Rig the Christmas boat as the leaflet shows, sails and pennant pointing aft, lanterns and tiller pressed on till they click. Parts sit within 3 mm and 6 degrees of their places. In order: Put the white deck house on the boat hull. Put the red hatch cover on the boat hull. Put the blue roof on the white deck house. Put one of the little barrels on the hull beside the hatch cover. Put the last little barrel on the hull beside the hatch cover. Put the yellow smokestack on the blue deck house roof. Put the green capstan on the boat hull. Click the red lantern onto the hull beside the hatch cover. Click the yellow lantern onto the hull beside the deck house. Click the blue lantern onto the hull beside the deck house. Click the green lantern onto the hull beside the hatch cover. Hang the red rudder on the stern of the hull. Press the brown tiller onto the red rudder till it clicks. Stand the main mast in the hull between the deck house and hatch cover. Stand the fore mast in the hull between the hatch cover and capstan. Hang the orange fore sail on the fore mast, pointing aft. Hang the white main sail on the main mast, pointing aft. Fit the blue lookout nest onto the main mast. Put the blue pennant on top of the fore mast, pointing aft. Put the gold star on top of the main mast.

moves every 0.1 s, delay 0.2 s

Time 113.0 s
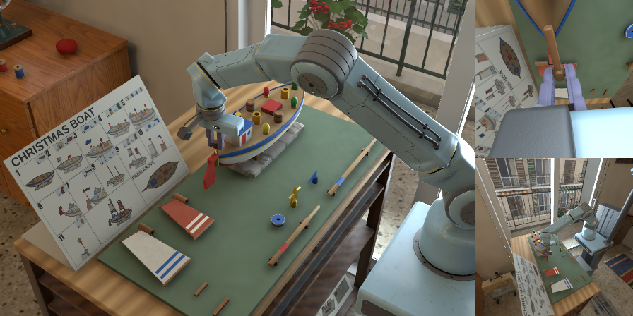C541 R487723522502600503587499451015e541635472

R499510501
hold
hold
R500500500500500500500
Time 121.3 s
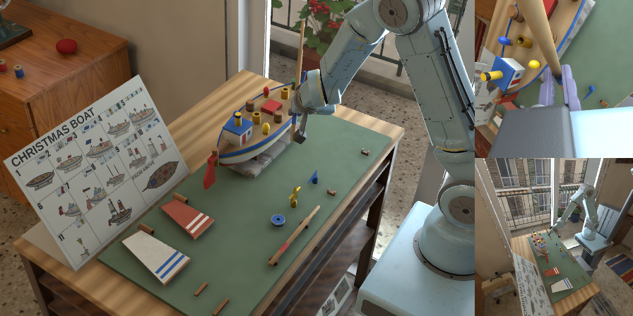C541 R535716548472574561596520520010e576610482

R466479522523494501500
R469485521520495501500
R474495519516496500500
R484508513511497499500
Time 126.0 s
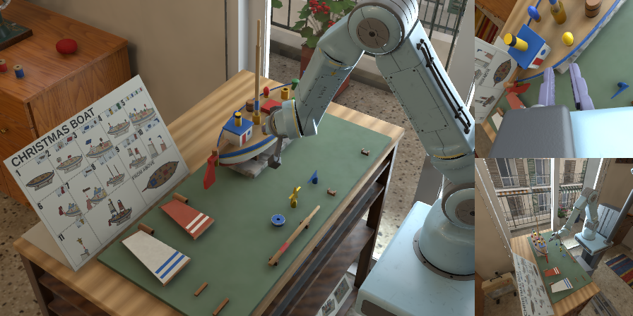C541 R520721532469569565595520524020e565614473

R506517462473508503500
R506516463473509503500
R505515462472509503500
R505516462472509503500
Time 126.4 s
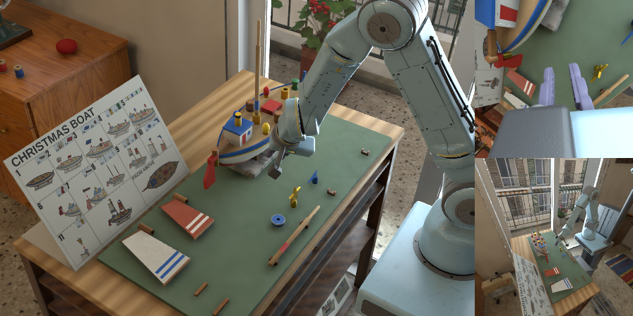C541 R523728515472589537596529502020e568611473

R505516462472509502500
R505515461471509502500
R505515459472510502500
R505515459473510501500e491513522
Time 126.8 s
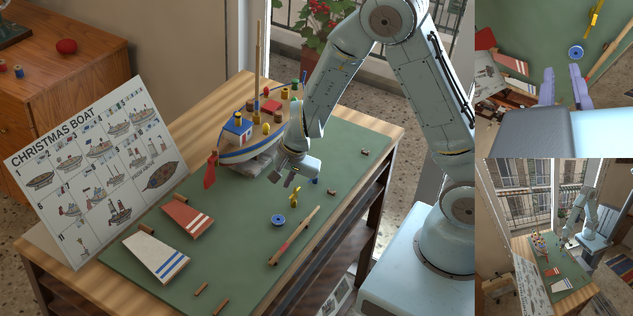C541 R525735498471596502593529476020e570612479

R505516460473510500500e486517520
R504519465476510498500e483522523
R504523474480509497500
R503523485486506497500
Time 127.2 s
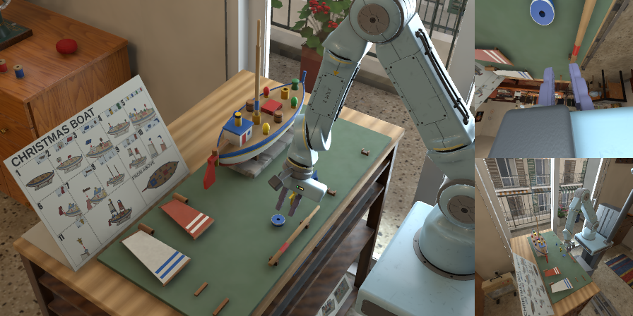C541 R527741480468590469587515453020e566617488

R501521493491504498500
R500513498496503499500
hold
hold
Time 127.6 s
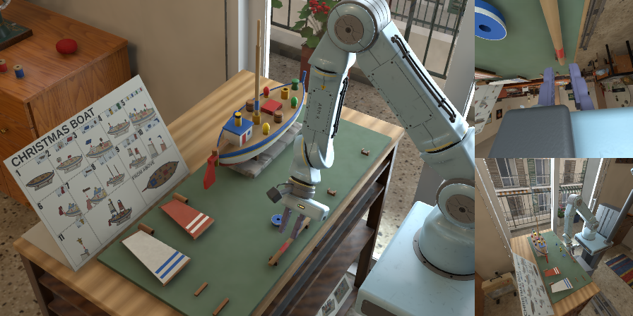C541 R529751473468582454582500443020e559628497

hold
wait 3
R501501500
hold
hold
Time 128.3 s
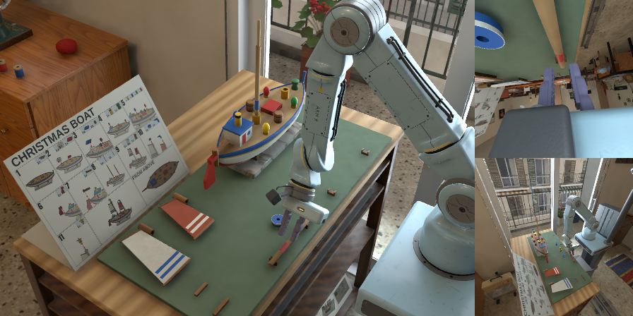C541 R529752473467582453581499442020e558629498

hold
R501506500499500500500
R501512499
R500514500
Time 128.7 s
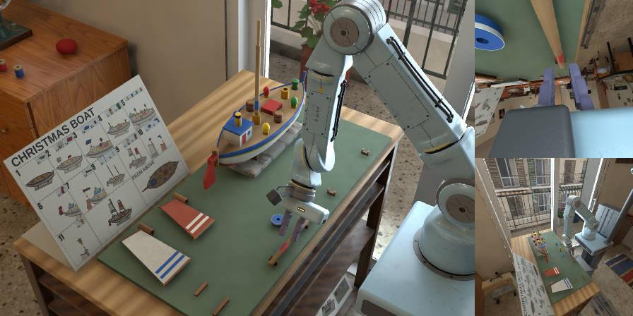C541 R529752473467582453582499442020e558629498

R501513500
R501510499
R501507499
R501503499
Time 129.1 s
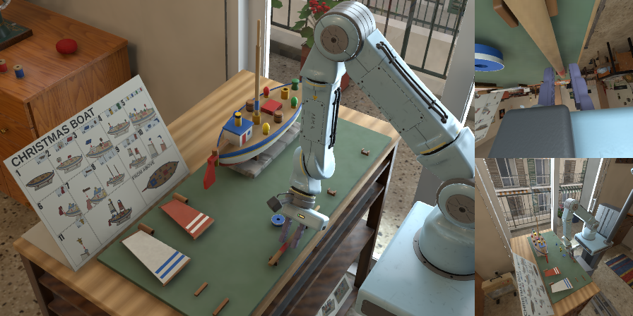C541 R529758472467582452582499442020e554634501

hold
hold
R500500500500500500479
hold
hold
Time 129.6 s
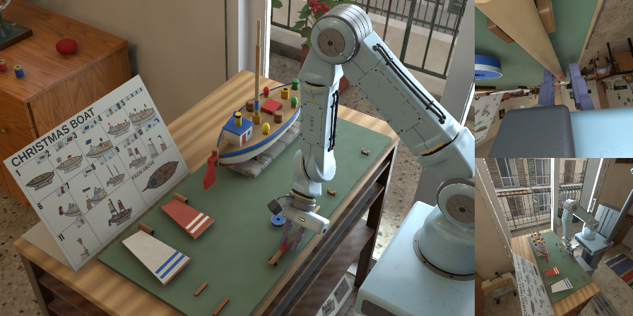C541 R530759472467582453581499442020e553636501

hold
hold
hold
hold
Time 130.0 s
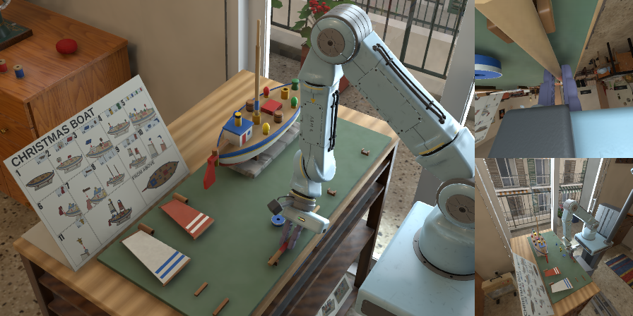C541 R530759472467582453582499442010e553636501

hold
R500488501501499499500
R501476504503498498500
R502472514506496496500
R502474525508494495500e516472475
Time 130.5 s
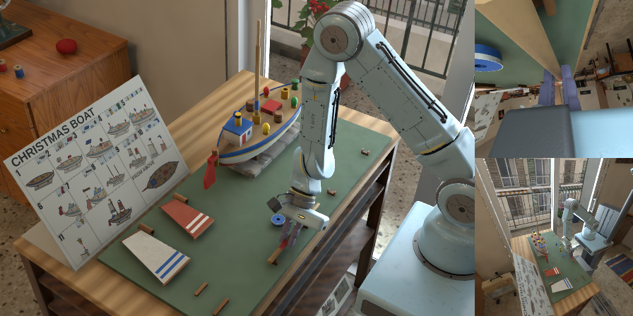C541 R530756473469583453582499443010e554634500

R503477535510492494500e507477466
R504479542512490493500e502483468
R504482548514489492500
R504482551517488492500
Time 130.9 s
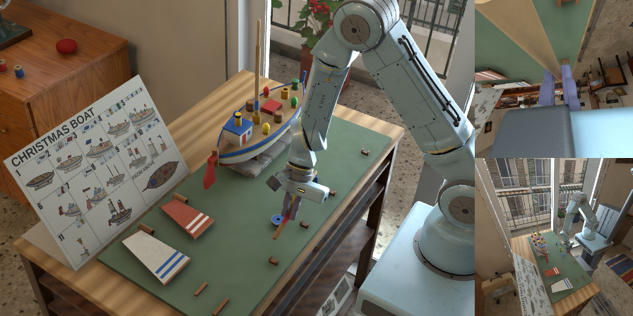C541 R531745485479590462587500452010e561622490

R504482551518487493500
R503482551519487493500
R503482551520487494500
R503482551521486495500
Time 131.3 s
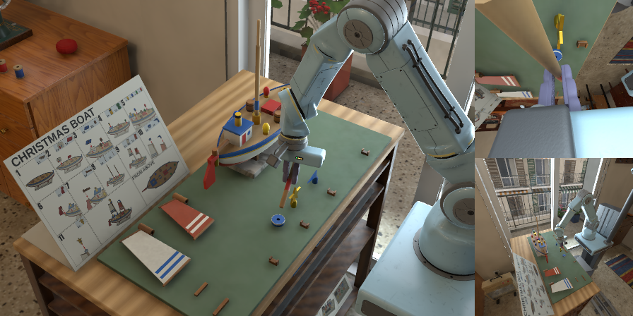C541 R533737507494598483595500469010e562618481

R503482550521487496500
R502482550521487497500
R501481551521486498500
R501481550521486499500
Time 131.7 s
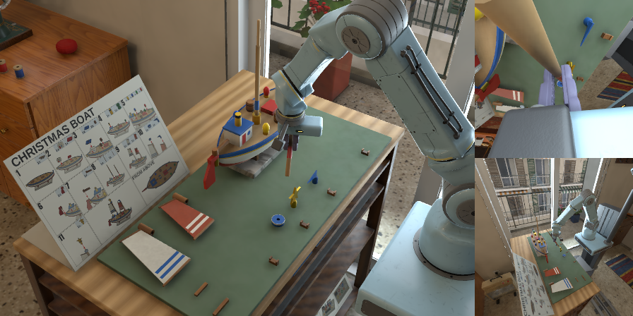C541 R534728529501599513599500488010e560617475

R501480551521486500500
R501479551521486501500
R501479551520487502500
R501479551520487504500
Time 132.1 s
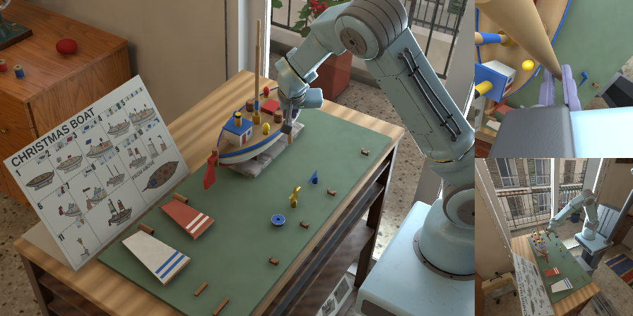C541 R534720551496590543600500509010e560617475

R501478553519487505500
R501478553518488505500
R500480551517489505500
R500486546514491505500
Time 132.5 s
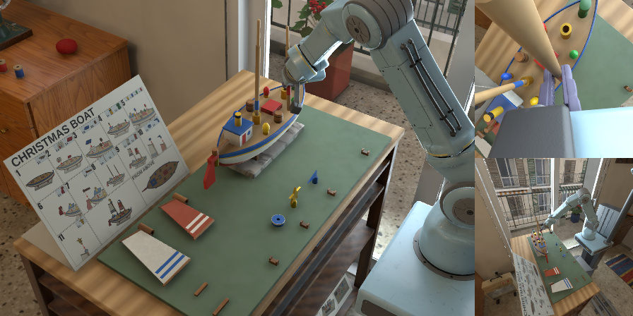C541 R534710574480574564596501528010e564617483

R501496535510493504500
R500511520506495503500
R499516508504497502500
R500511502
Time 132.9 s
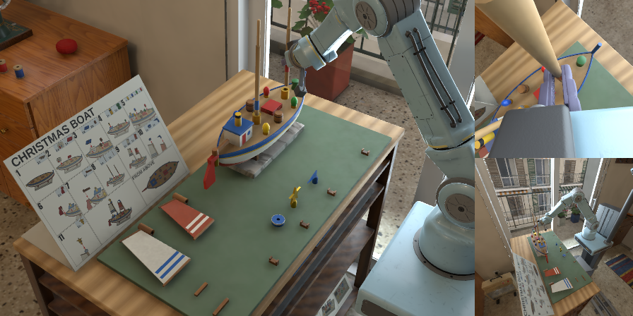C541 R534706591467560573592501540010e571619497

hold
hold
hold
R500501500501499499500
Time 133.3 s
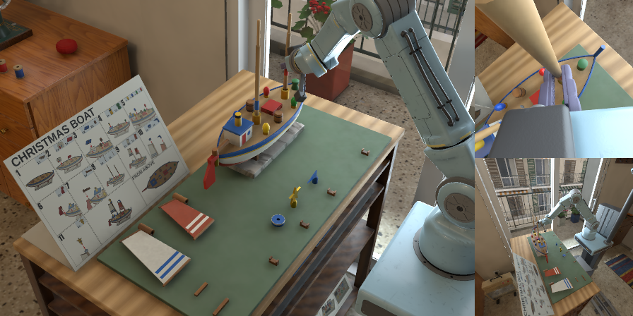C541 R534710592465558574591501541010e571621501

R500502501
R500503501501500499500
R500504500
R500505499
R500506500
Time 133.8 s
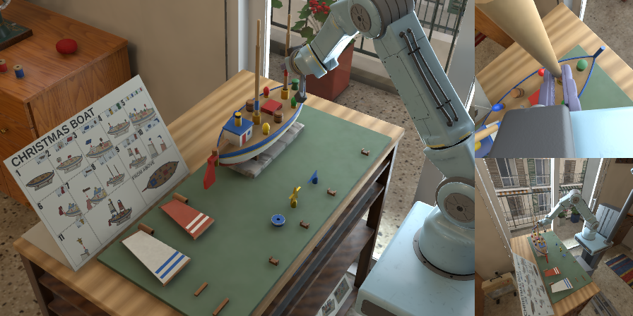C541 R534710592466557574591500542010e570622501

R500506500
R500505500
R500504500
R500505500
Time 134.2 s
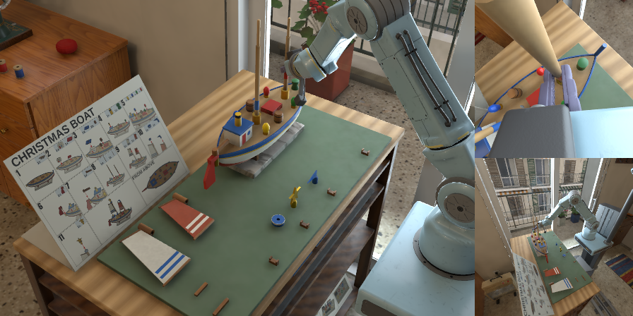C541 R534713592466558574591500542010e569623502

R500506500
R500506500
R500505500
R500505500
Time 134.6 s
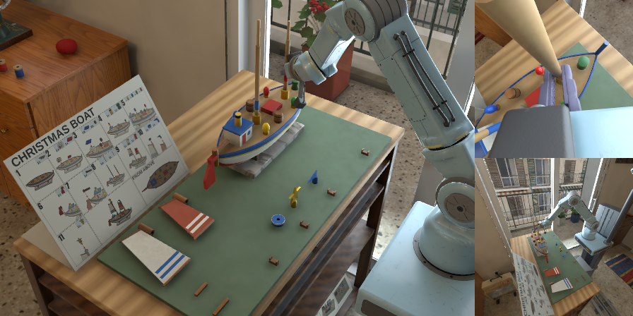C541 R534715592466557574591500542010e568624503

R500505500
R500505500
R500504500
R500503500
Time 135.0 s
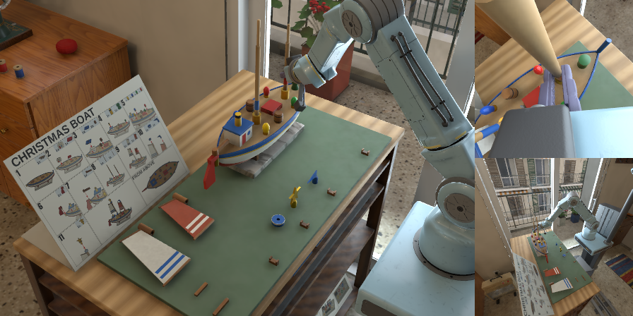C541 R534717592466557574591500542010e567626504

R500500500
hold
hold
hold
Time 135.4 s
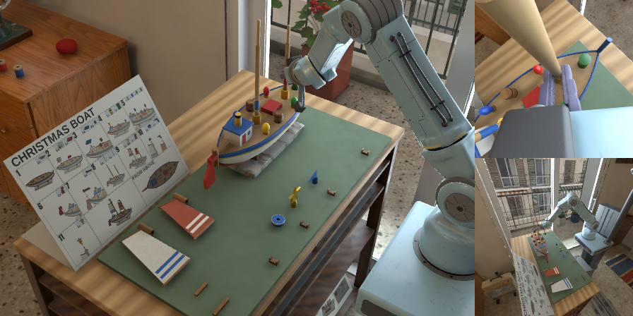C541 R534718592466557574591500542010e566626504

hold
hold
R500500500500500500510
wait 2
R499500499
R498499497
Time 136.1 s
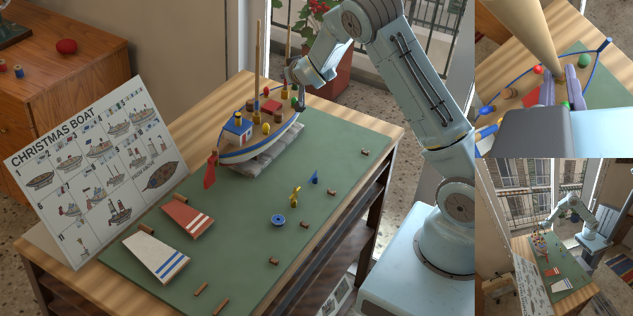C541 R534718592466557574591500542020e567626504

R502492490
R506484481499499500500
R505480467496497499500
R499483456493495498500
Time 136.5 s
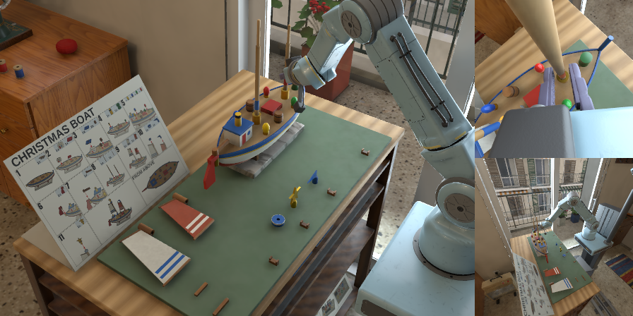C541 R534717590466558574591500542020e567625502

R489491448490494497500
R480499445488493497504
R471502445487492496500
R466502447487491495500
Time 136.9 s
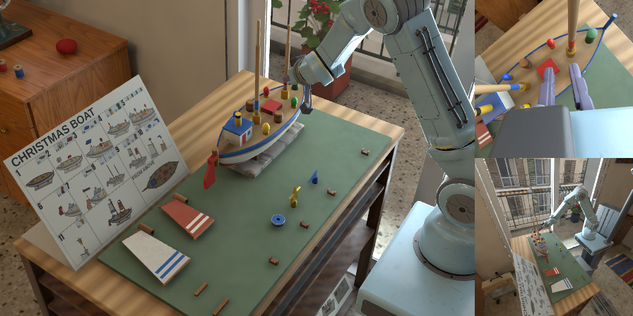C541 R533710572463565566588502548020e574614491

R462503450486490495500
R460503452485490494500
R460502456486490494500
R458503456486490493500
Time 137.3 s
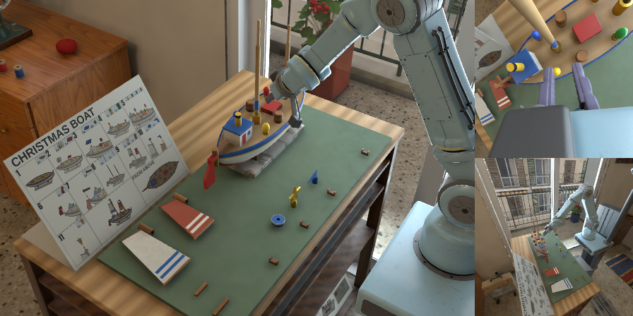C541 R520711549460579547581506558024e576610483

R457507458486490493500
R456511460486490492500
R456515465486490492500
R454520468487491492500
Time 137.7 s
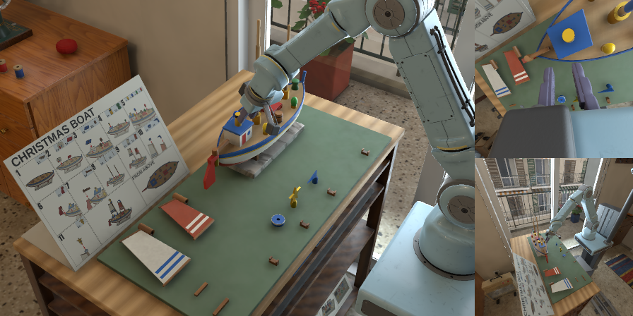C541 R502712529464590524573511568024e572612484

R454527474488491492500
R455531478489491493500
R457535482489492493500
R461538485491493493500
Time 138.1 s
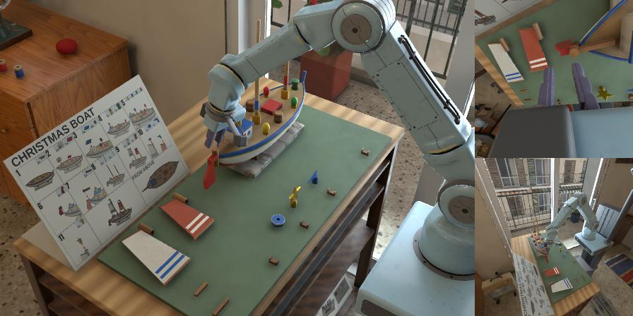C541 R482721515475597501564516575024e558625490

R473542489493494495500
R485544493495496496500
R494538498497498498500
R498530499
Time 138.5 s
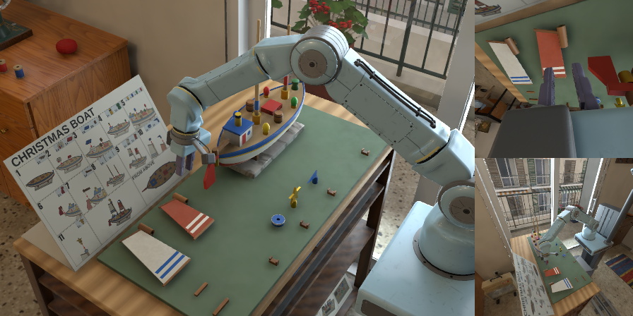C541 R466737508486598485558521579024e541646495

R500516500
hold
hold
hold
